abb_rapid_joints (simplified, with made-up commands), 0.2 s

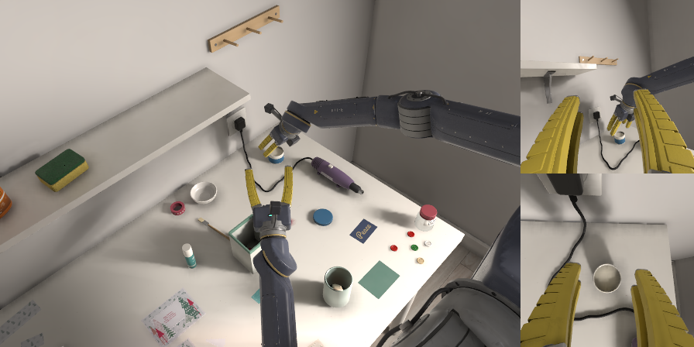R joints 70 12 -91 42 -137 55 -151, 872 -149 75, 53 0 -85, 0 -100 0, 79. L joints 13 21 -31 108 -123 -1 -30, 625 62 285, 77 -55 32, -58 -81 0, 79. Camera 30 485 1068, 57 -38 -73, -61 -79 -6
T_ROB_R: MoveAbsJ [70.3,11.5,-90.7,42.2,-137.4,55.4,-150.5], v10, fine, tool0;
T_ROB_R: g_MoveTo 79.1;
T_ROB_L: MoveAbsJ [13.2,20.8,-30.5,108.4,-123.1,-1.4,-30.4], v10, fine, tool0;
T_ROB_L: g_MoveTo 79.0;

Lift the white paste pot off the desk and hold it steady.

T_ROB_R: MoveAbsJ [70.2,11.5,-90.7,42.1,-137.4,55.3,-150.6], v10, fine, tool0;
T_ROB_R: g_MoveTo 78.6;
T_ROB_L: MoveAbsJ [13.4,21.1,-31.0,108.2,-122.8,-1.8,-30.2], v20, fine, tool0;
T_ROB_L: g_MoveTo 78.4;
